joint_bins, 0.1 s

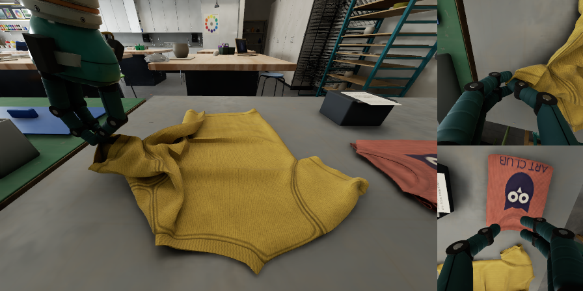R joints 83 94 -64 110 102 -90 -153, 418 -380 149, -9 -2 -100, -98 -16 9, 30, tips 0 -24 146, 12 24 147, -12 23 146. L joints 115 61 -104 123 -91 78 -13, 400 197 77, 3 25 -97, -11 -96 -25, 0, tips 0 4 145, 12 -5 148, -12 -1 145. Torso joints 442. Base. Head 0 35. Camera 193 0 198, 82 0 -57, 0 -100 0

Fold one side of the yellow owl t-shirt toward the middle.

128 128 128 128 128 128 128 61 128 128 128 128 128 128 128 128 128 128 126 125 129 123 130 125 0 128 128 128 128 128 128 128 128 128 128 128 128 128 128 128
